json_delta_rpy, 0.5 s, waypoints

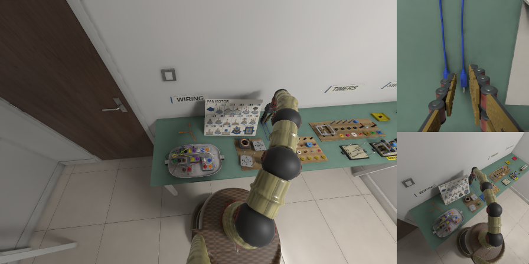R 739 -395 52, 0 0 -100, -5 100 0, 20. Base. Camera 52 184 936, 55 -1 -83, -3 -100 0

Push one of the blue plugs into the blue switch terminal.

{"arm": {"position": {"x": -0.9, "y": 1.2, "z": -31.2}, "rotation": {"roll": -0.1, "pitch": -0.1, "yaw": 0.0}}, "base": {"forward": 0.0, "left": 0.1, "turn_left": 0.0}}
